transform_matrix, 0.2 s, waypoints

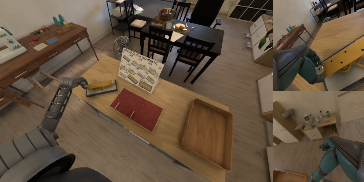R 254 -553 292, 78 25 -57, 9 -95 -29, 96, tips 15 -12 123, 21 106 124, 4 106 125, -13 107 122. L 324 700 91, 0 -1 -100, -64 -77 1, 31, tips 15 -24 124, 24 -70 125, 7 -70 125, -10 -40 65. Base. Head 36 59. Camera 215 40 786, 42 31 -85, 59 -81 0
right matrix: 0.618 0.092 0.781 0.254 -0.171 -0.954 0.248 -0.553 0.768 -0.286 -0.573 0.292; gripper: 0.096; thumb: 0.015 -0.012 0.123; index: 0.021 0.106 0.124; middle: 0.004 0.106 0.125; ring: -0.013 0.107 0.122
left matrix: 0.771 -0.637 0.004 0.324 -0.637 -0.771 -0.013 0.700 0.012 0.008 -1.000 0.091; gripper: 0.031; thumb: 0.015 -0.024 0.124; index: 0.024 -0.070 0.125; middle: 0.007 -0.070 0.125; ring: -0.010 -0.040 0.065
base: 0.000 0.000 0.000
head: 0.629 1.024

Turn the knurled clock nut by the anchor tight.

right matrix: 0.618 0.093 0.781 0.254 -0.171 -0.953 0.249 -0.553 0.768 -0.287 -0.573 0.293
left matrix: 0.981 -0.192 0.003 0.325 -0.192 -0.981 -0.004 0.699 0.004 0.004 -1.000 0.091; ring: -0.010 -0.040 0.066
head: 0.628 1.024
